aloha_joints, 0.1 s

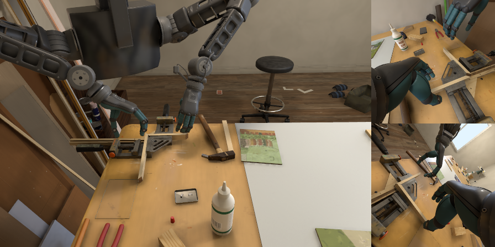R joints 137 47 -142 135 -98 23 -172, 415 -102 1045, 25 -7 -97, 26 96 0, 65, tips 15 7 124, 21 87 125, 4 87 125, -12 87 122. L joints -47 135 31 136 68 -21 76, 373 98 991, -28 -24 -93, -88 46 14, 55, tips 15 -12 124, 21 -82 125, 4 -82 125, -13 -82 122. Torso joints 377. Camera 1089 -215 1520, -75 35 -56, 45 89 -4
[-0.826, 2.357, 0.541, 2.369, 1.190, -0.373, 1.330, 0.57, 0.015, -0.012, 0.124, 0.021, -0.082, 0.125, 0.004, -0.082, 0.125, -0.013, -0.082, 0.122, 2.395, 0.814, -2.480, 2.348, -1.711, 0.400, -3.010, 0.68, 0.015, 0.007, 0.124, 0.021, 0.087, 0.125, 0.004, 0.087, 0.125, -0.012, 0.087, 0.122, 0.377]

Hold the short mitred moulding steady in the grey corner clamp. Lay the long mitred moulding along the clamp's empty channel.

[-0.667, 2.277, 0.518, 2.413, 1.499, -0.426, 1.059, 0.58, 0.015, -0.011, 0.124, 0.021, -0.082, 0.125, 0.004, -0.082, 0.125, -0.013, -0.083, 0.122, 2.398, 0.813, -2.481, 2.347, -1.704, 0.401, -3.015, 0.68, 0.015, 0.006, 0.124, 0.021, 0.087, 0.125, 0.004, 0.087, 0.125, -0.012, 0.088, 0.122, 0.378]
